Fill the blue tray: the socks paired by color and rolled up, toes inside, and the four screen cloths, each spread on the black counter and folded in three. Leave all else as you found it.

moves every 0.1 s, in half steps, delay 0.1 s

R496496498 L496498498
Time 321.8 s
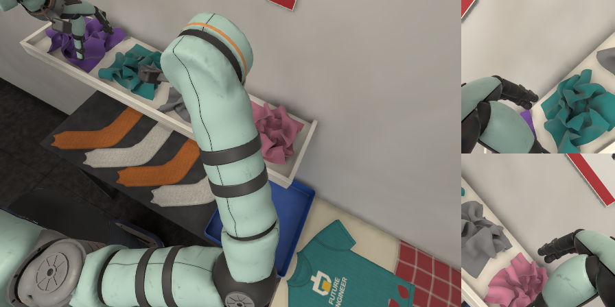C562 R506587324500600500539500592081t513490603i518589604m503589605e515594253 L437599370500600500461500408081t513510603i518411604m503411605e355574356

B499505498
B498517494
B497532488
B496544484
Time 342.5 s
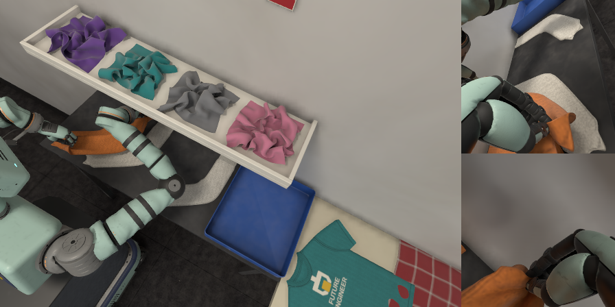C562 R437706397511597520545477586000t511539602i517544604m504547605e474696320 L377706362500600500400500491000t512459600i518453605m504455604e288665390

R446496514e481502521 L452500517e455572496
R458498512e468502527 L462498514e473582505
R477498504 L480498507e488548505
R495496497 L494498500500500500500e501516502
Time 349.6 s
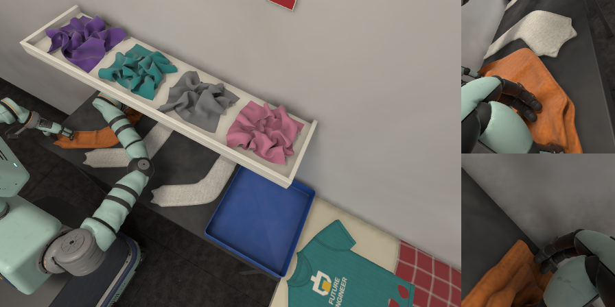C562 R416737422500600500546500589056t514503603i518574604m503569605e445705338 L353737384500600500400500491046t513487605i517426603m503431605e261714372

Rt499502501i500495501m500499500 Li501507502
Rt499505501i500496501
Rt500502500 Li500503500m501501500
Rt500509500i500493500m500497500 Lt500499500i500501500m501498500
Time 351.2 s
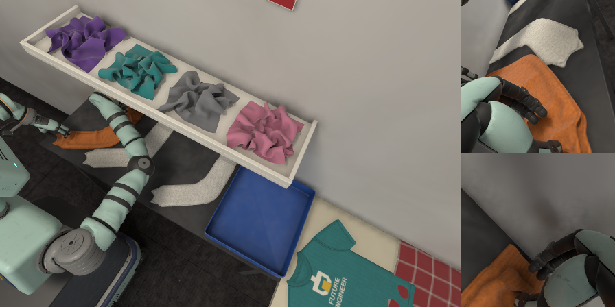C562 R416728419500600501545499589033t513517604i518562605m503562605e448702337 L353729383500600500400500491034t513483604i518438605m504437605e261708375

R520470421504490499500 L496474498t500507500i500494500m500494500
R523468418504488499500 L497474497t500502500i500499500m500499500
R521470420503488497500e563494460 L495474497t500507500i500493500m500494500
R521470420503490497500e559490458 L493476498t500501500i500498500m500499500
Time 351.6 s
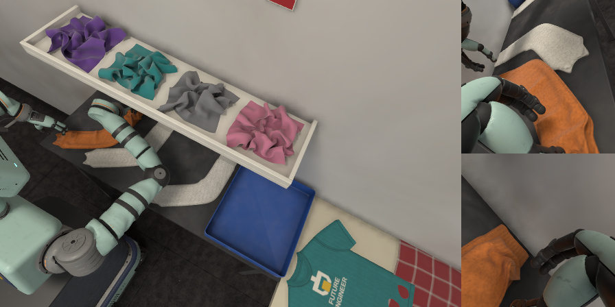C562 R420722404501600505538495592043t513512604i518567605m503567605e459704331 L352725383500600500400500491042t513488604i518434605m504433605e260705375

R521470420502490499500 L494476500t500506500i500494500m500494500
R520470421502488499500 L496474498t500510500i500490500m500490500
R513480444502492499500 L497482497
hold
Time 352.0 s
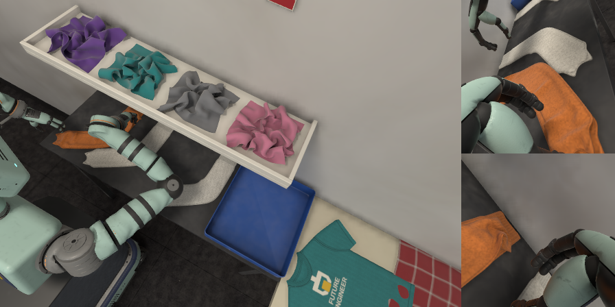C562 R424716388503600509531490595043t513512604i518567605m503568605e472701321 L351720383500600500400500491058t513496604i518425606m504425605e260701375

Lt500503500
R499498498
L499496498
L497496497 B500499500
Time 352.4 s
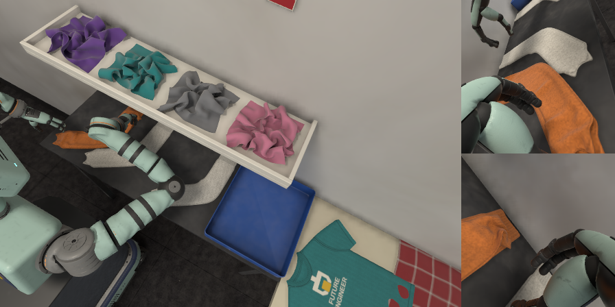C562 R425716387503600508531491595043t513512604i518567605m503568605e473701320 L351720383500600500400500491067t513500604i518421605m504421605e259700375

L494496500 B500498500
L493496501 B500496500
L490498503 B500493500
L487498506 B500491500
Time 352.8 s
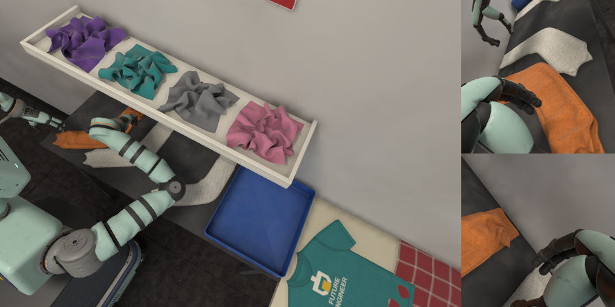C562 R426716386503600508530491595043t513512604i518567605m503568605e475700319 L351720383501600500400501491067t513501604i518421605m504421605e260701372

L484496506e495514491 B500490500
L480496507 B500489500
L476498509 B500487500
L475498511 B500486499
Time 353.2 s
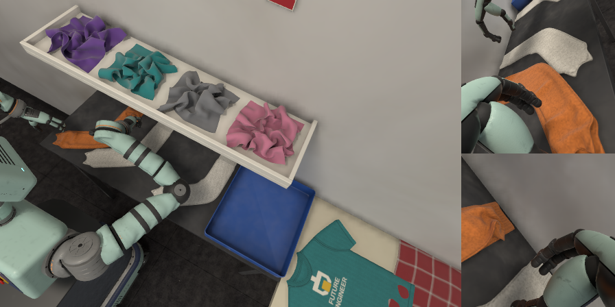C562 R430716384503600508530491595043t513512604i518567605m503568605e479700316 L351720383501600500400501491067t513501604i518421605m504421605e262704367

L475496511 B500485499
L473496512 B500485500
L473496512 B500484500
L471496512 B500484500
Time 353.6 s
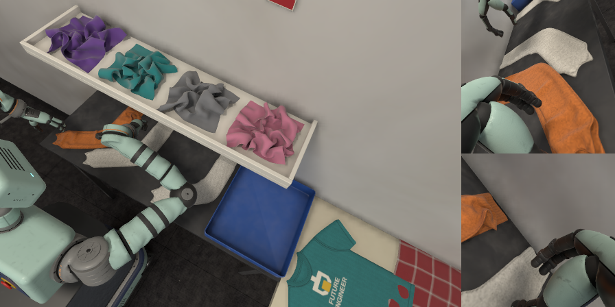C562 R437716380503600508531491595043t513512604i518567605m503568605e485700313 L351720383501600500400501491067t513501604i518421605m504421605e265706360

L473496512 B500485500
L475498511e495512491 B500485499
L475498511e496512493 B500485499
L476496509e498508494 B500487500
